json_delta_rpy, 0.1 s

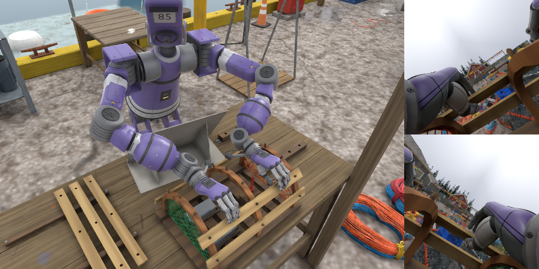R 726 -94 186, 70 14 -70, 69 11 72, 23, tips 15 28 125, 21 66 125, 4 66 125, -13 67 122. L 704 115 178, 70 9 -71, -70 -10 -71, 22, tips 15 -28 124, 21 -65 126, 4 -65 125, -13 -65 122. Base. Camera 1137 -460 962, -65 40 -64, 50 86 2

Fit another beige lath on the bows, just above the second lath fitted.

{"right": {"position": {"x": -10.1, "y": -3.9, "z": 11.3}, "rotation": {"roll": -0.1, "pitch": 0.4, "yaw": -1.1}, "grip": 0.44, "thumb": {"thumb_x": 0.0, "thumb_y": -3.2, "thumb_z": 0.0}, "index": {"index_x": 0.0, "index_y": 3.6, "index_z": 0.0}, "middle": {"middle_x": 0.0, "middle_y": 3.4, "middle_z": 0.0}, "ring": {"ring_x": 0.0, "ring_y": 3.4, "ring_z": 0.0}}, "left": {"position": {"x": -1.9, "y": 0.0, "z": 1.2}, "grip": 0.24}}
